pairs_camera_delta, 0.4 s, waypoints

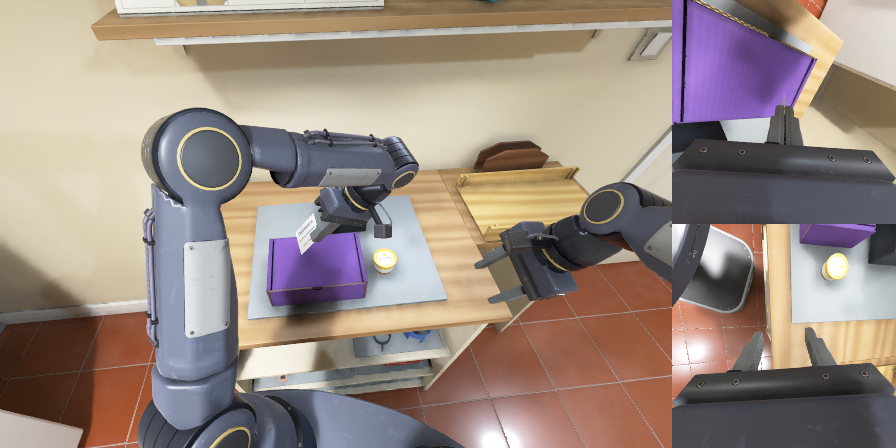R 274 101 536, -31 49 82, -16 -87 46, 53. L -39 24 637, -61 57 56, -72 -10 -68, 0. Base. Camera 662, 0 -66 -75

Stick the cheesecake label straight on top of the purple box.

R: rotation rx=+0.1 ry=+0.0 rz=-0.2 | L: position x=-4 y=+30 z=-2 rotation rx=-12.5 ry=+3.2 rz=+15.5 | base forward=+0 left=+0 turn_left=+0.0
